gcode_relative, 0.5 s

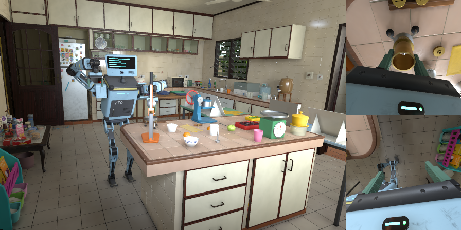R 356 -349 393, 0 0 -100, 0 -100 0, 110. L 563 129 171, 0 1 -100, 47 88 1, 51. Base. Camera 2518 -890 603, -82 53 -21, 54 84 3

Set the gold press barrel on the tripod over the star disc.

T2 G91 G1 X0.4 Y-0.1 Z-30.3 A0.0 B0.0 C0.0 S43.0
